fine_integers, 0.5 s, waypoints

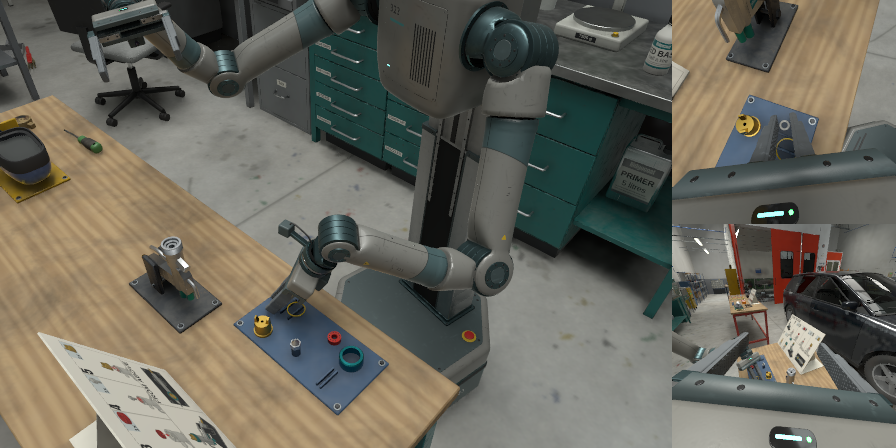R 670 -160 464, 22 96 -19, 96 -25 -15, 128. L 594 149 23, 33 -41 -85, -77 -64 0, 22. Base. Camera 921 822 889, -44 -61 -66, -82 58 1
67001,-16037,46421,-15928,-10786,-11546,12800,59367,14867,2259,25430,-11996,7268,2198,0,0,0

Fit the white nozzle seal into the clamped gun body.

67009,-16035,46416,-15938,-10778,-11529,12800,59416,14845,2263,25423,-12004,7323,1606,11,-8,2
